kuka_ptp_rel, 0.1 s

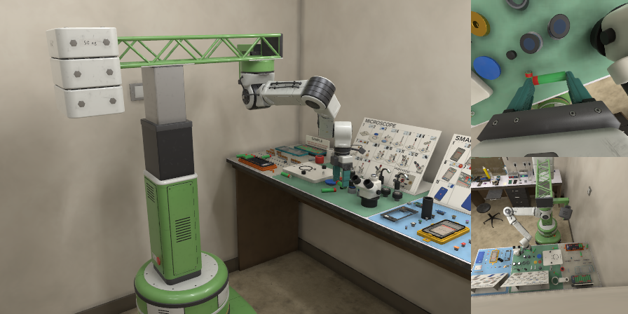R joints 94 100 -128 137 68 -57 -119, 592 -244 69, 0 0 -100, -25 -97 0, 64. Torso joints 399. Base. Camera -644 -1448 671, 49 83 -28, 86 -52 -3

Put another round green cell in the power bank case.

PTP_REL {A1 -2.89, A2 -0.49, A3 0.34, A4 1.71, A5 -0.99, A6 -1.32, A7 0.66}
GRIP(59.0)
